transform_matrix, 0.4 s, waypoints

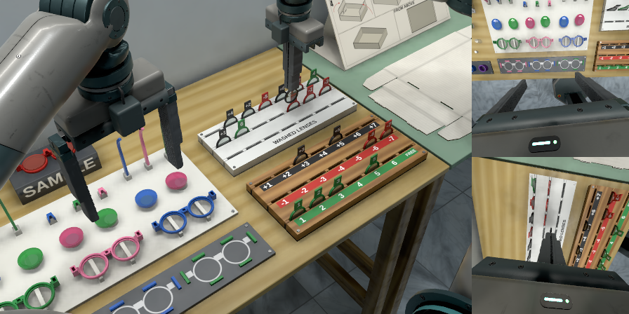R 668 -231 100, 0 0 -100, -99 11 0, 2. L 511 248 263, 0 0 -100, 0 -100 0, 128. Base. Camera 49 437 771, 56 -45 -70, -66 -75 -5
right matrix: -0.113 -0.994 0.003 0.668 -0.994 0.113 -0.005 -0.231 0.004 -0.004 -1.000 0.100; gripper: 0.002
left matrix: 1.000 0.001 -0.002 0.511 0.001 -1.000 0.000 0.248 -0.002 0.000 -1.000 0.263; gripper: 0.128
base: 0.000 0.000 0.000

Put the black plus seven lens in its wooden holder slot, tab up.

right matrix: -0.114 -0.994 -0.003 0.561 -0.994 0.114 -0.002 -0.321 0.003 0.003 -1.000 0.088; gripper: 0.000
left matrix: 1.000 0.001 -0.002 0.511 0.001 -1.000 0.000 0.247 -0.002 0.000 -1.000 0.264
